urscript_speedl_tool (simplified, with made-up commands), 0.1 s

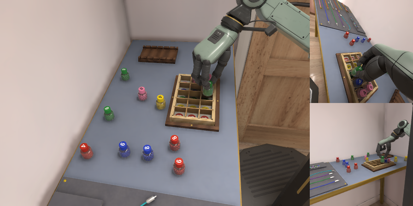R 133 483 563, -6 100 -4, -86 -7 -51, 12, tips 19 39 148, 31 72 151, 8 70 149, -13 52 67. Base. Camera 574, -6 71 70, 100 8 0

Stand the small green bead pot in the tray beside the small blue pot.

speedl(in_tool([0.000, 0.000, 0.000, 0.00, 0.00, 0.00]), a=5)
rq_move(255)
set_thumb([0.000, 0.000, 0.000])
set_index([0.000, 0.000, 0.000])
set_middle([0.000, 0.000, 0.000])
set_ring([0.000, 0.000, 0.000])
set_base([0.000, 0.000, 0.00])
